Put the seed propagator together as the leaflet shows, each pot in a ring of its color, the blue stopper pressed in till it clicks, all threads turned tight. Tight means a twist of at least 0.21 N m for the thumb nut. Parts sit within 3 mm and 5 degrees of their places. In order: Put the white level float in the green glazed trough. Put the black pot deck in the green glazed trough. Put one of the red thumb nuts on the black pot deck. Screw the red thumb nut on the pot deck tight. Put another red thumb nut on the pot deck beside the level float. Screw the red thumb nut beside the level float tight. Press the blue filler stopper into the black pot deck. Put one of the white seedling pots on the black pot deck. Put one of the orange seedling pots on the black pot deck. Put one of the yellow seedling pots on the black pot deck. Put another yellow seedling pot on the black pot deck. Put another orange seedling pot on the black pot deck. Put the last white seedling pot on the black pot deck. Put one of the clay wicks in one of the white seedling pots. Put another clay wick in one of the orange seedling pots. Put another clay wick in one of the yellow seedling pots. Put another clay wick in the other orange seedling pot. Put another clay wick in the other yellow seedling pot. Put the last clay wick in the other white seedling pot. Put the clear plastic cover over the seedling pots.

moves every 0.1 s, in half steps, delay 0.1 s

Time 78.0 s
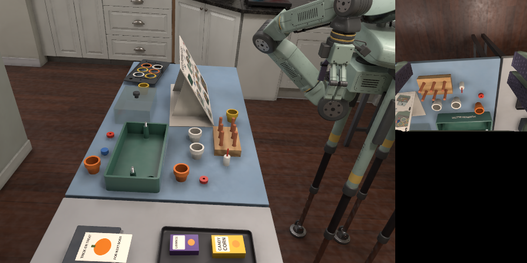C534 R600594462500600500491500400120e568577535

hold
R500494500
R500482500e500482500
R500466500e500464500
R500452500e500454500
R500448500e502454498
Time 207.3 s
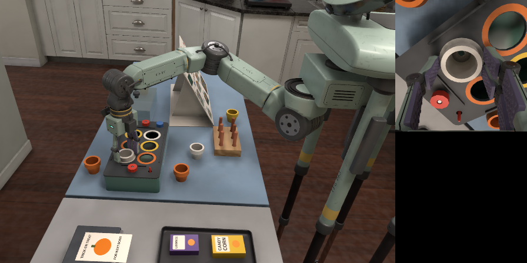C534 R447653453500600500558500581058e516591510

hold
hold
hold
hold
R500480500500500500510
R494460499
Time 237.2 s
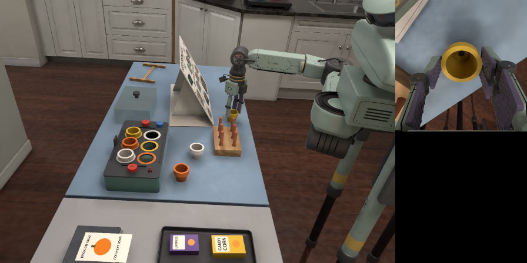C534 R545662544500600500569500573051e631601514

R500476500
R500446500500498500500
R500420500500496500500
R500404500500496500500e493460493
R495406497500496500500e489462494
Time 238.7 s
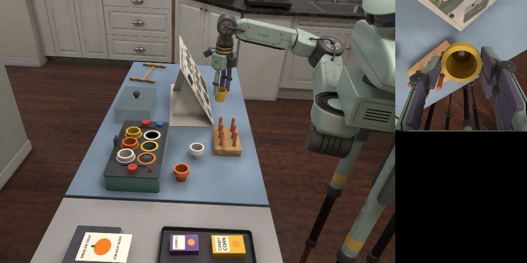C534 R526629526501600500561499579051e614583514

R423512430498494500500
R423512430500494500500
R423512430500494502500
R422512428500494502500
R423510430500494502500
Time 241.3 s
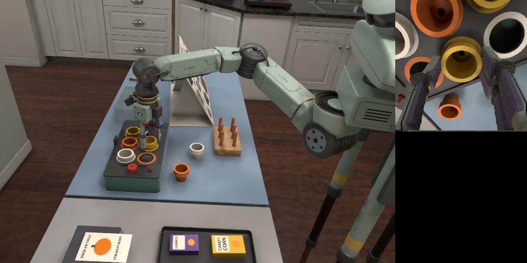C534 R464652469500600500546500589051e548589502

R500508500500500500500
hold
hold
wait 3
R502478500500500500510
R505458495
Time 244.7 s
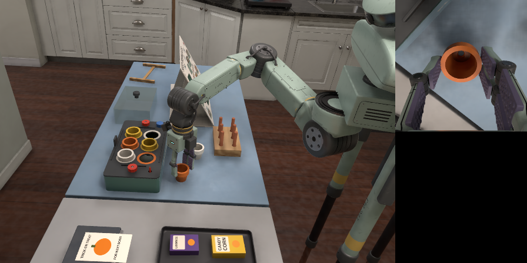C534 R493662447500600500568500574051e558591509

R500476500500502502500
R496452501500504502500
R490436502500506500500
R480432504500508498500
R467434507500510498500
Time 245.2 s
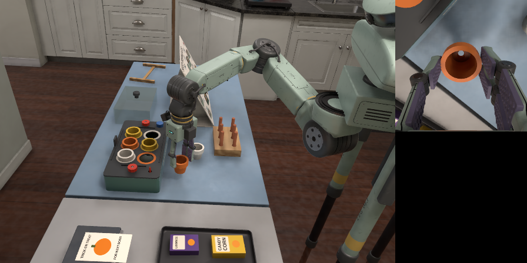C534 R491651447500600500570500571051e559586508

R455440509500512500500
R439452510500512500500
R423458514500512502500
R417472515500512502500
R420484516502512502500
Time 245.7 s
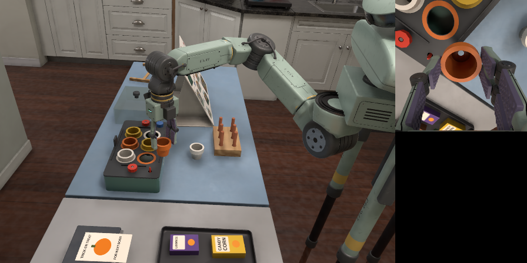C534 R475637450500600499578500563051e552581501

R437500513502510502500
R459514508500506502500
R483514506500504502500
R496506503
R500500500
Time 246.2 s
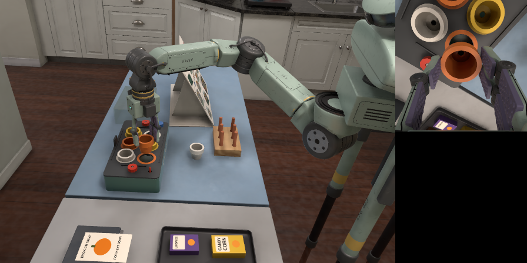C534 R464638452500600500582500557051e543582495

hold
hold
hold
R500520500e499516506
R500540502
R500556502
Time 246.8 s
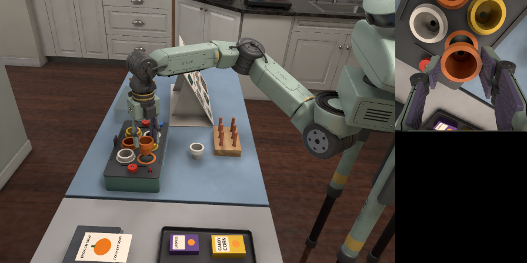C534 R464641452500600500582500557051e543583496

R500558500
R500548500
R500534500498498500510
R500518500500498500507
R500508500500500500500
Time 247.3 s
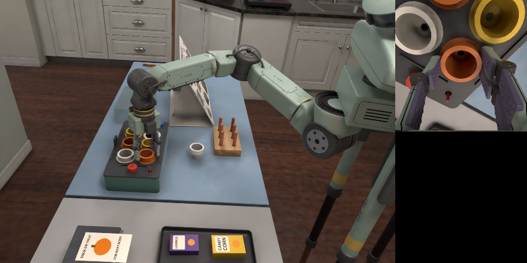C534 R464653453500600500582500558054e542589498

hold
hold
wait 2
R502478502500500500510
R507458505
R526456515500498500500
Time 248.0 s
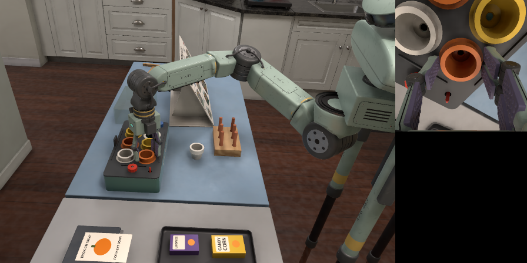C534 R464652453500600500582500558058e542589498

R549468529500496500500
R572486543500494500500
R588498552500494500500
R595506556500492500500
R595508556500492498500
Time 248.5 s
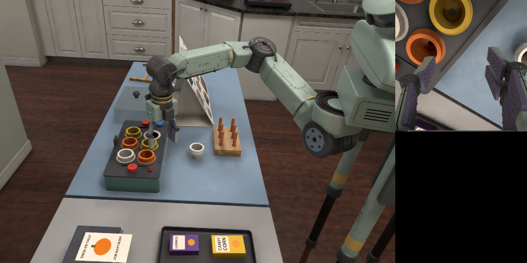C534 R479645461499600500579501561068e558584506

R595510554500492498500
R590510553500492498500e598514531
R574508544500494498500e580516523
R553506532500496498500
R528504517
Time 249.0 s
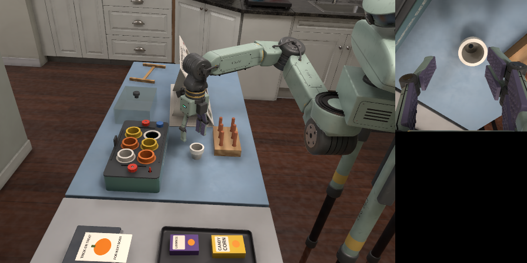C534 R503647476499600500575501566068e585587516

hold
hold
R500500500
hold
hold
R500516498
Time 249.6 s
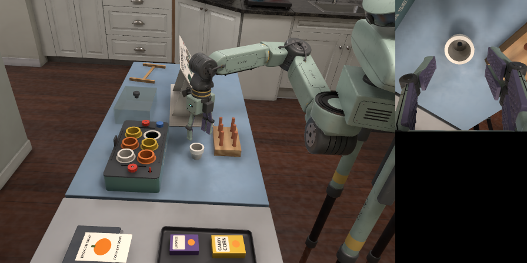C534 R507648478500600500574500567068e589587516

R499534496
R497548496
R497554496
R500548498
R500534500500500500478
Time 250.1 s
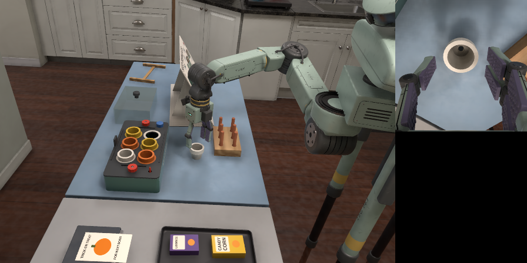C534 R506659477500600500574500567068e587592518

R500518500
R500508500
hold
hold
R500478500
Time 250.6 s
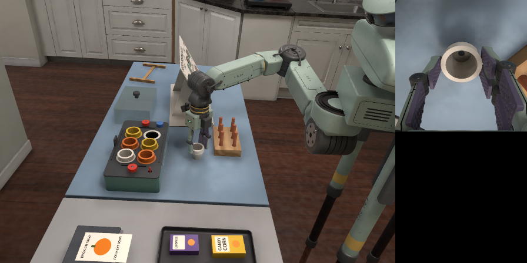C534 R506662477500600500574500567051e587593518

R496454501500498500500
R488438502502496500500
R476434505500496500500
R465440509500496500500
R453454510500494500500
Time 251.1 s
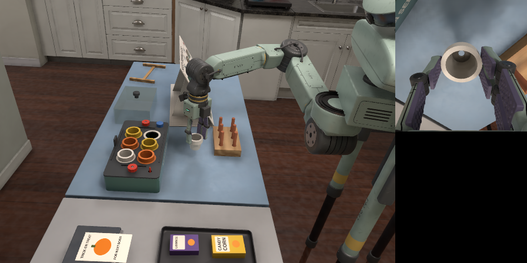C534 R503650478500600500573500568051e585588516

R441466512500494500500
R431474514500494500500
R422482518500494500500
R410486520502494502500
R404490521502494502500
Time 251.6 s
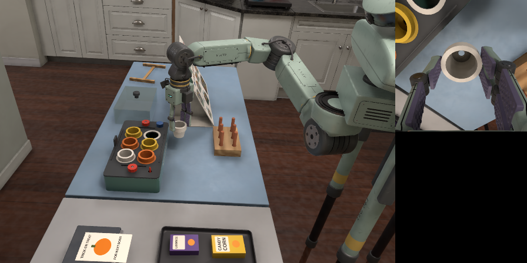C534 R487641481501600499569500572051e571585512

R410490520502494502500
R428492517500496502500
R449494512500496502500
R473498508
hold
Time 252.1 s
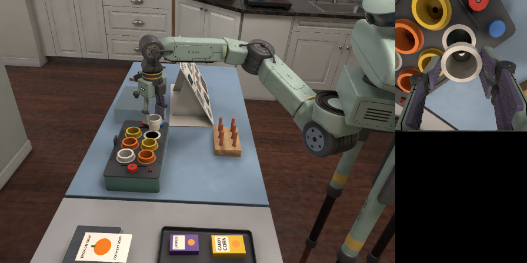C534 R465638486501600499565500576051e552587504

hold
R500500500
hold
hold
R500518500
R500540502
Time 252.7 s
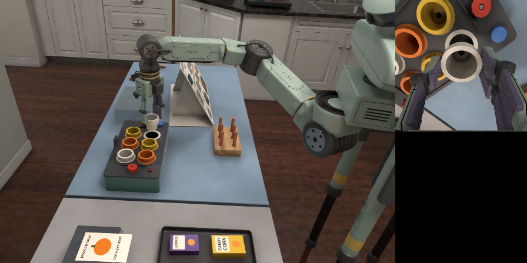C534 R464638486500600500565500576051e552587504

R498556502
R500560500
R500548498
R500534500500500502510e499522506
R500518500500500502507
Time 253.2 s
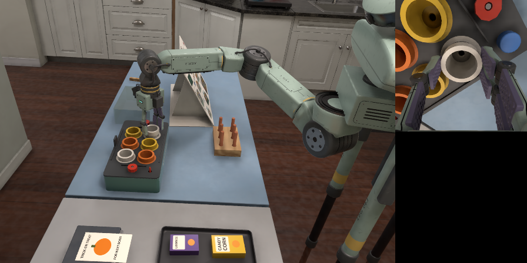C534 R464651486500600500565500576051e552593506

R500506500
hold
hold
hold
hold
R502478502500500500468
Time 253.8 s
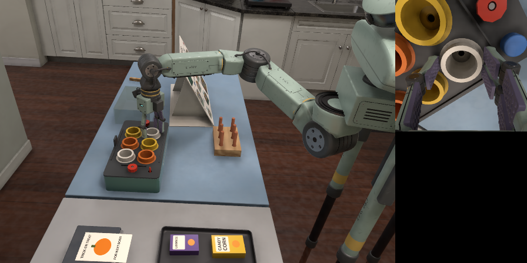C534 R464653486500600500565500576058e553595507

R506458501
R525454501
R549462500500502498500
R573470499
R592480500
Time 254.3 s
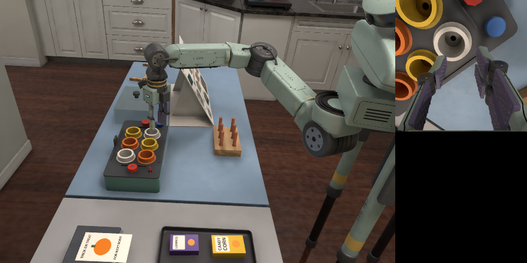C534 R472644486500600500566500575034e558590508

R600488500500502500500
R602490502
R604492501
R604494501
R604494501498502498500e596500509
